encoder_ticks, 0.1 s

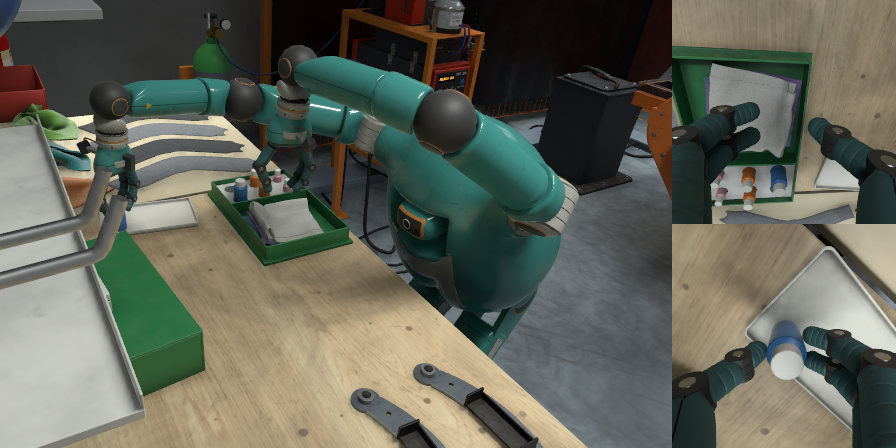R joints 121 59 -79 44 -87 97 -22, 677 -368 56, 5 -8 -100, -84 -55 0, 29, tips 0 -22 146, 12 23 147, -12 24 147. L joints 153 29 -87 81 -57 85 76, 427 -126 154, 8 -7 -99, 99 -12 9, 39, tips 0 29 145, 12 -28 146, -12 -28 146. Torso joints 372. Base. Camera 978 697 654, -56 -66 -51, -79 61 7
3420,2723,1144,2545,1056,3146,1794,29,0,-22,146,12,23,147,-12,24,147,3792,2376,1053,2966,1396,3015,2908,39,0,29,145,12,-28,146,-12,-28,146,372,0,0,2048

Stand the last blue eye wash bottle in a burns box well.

3420,2723,1144,2544,1055,3147,1794,12,0,-16,144,12,18,146,-12,19,146,3792,2376,1053,2966,1396,3015,2908,39,0,28,145,12,-27,146,-12,-28,146,372,0,0,2048
